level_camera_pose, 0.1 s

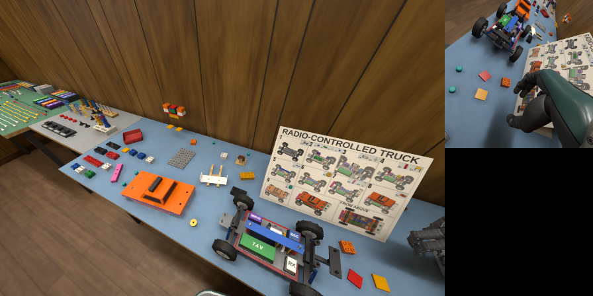R 504 429 89, -2 100 0, -87 -2 49, 41, tips 15 19 125, 24 75 126, 7 75 125, -10 41 66, -21 39 60. Base. Camera 1392, 0 67 74, 100 0 0
R626607272498600500413498549041t500500500i500500500m500500500r500500500l500500500 B500500500

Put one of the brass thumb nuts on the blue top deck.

R634608275499600500422499563041
